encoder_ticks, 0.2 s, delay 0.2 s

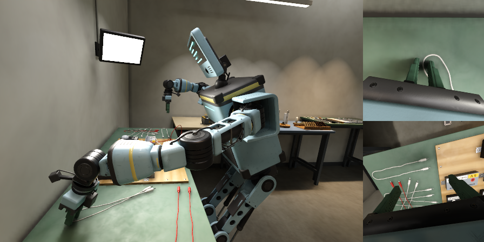R joints 51 104 -16 113 106 -94 18, 354 -506 219, 0 0 -100, 0 100 0, 110. L joints 102 39 -85 49 -93 58 -6, 708 393 5, 36 -10 -93, -26 -97 1, 20. Torso joints 417. Base. Camera 454 924 443, -15 -97 -21, -99 14 5
2627,3235,1865,3335,3253,980,2258,110,3203,2492,1083,2608,986,2711,1983,20,417,0,0,2048

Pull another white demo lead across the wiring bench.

2625,3234,1868,3334,3252,979,2258,110,3199,2487,1084,2598,986,2704,1978,20,417,0,0,2048
